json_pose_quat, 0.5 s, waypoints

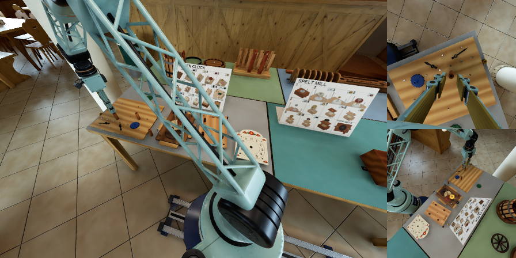R 879 323 102, 0 0 -100, 97 24 0, 36. Base. Head -30 50. Camera 47 172 671, 55 -32 -77, -50 -87 0
{"arm": {"position": [0.879, 0.323, 0.102], "rotation": [0.000, -0.616, -0.788, -0.001], "gripper": 0.036}, "base": [0.000, 0.000, 0.000], "head": [-0.520, 0.881]}

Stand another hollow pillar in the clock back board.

{"arm": {"position": [0.879, 0.322, 0.055], "rotation": [-0.001, -0.616, -0.788, -0.002]}}
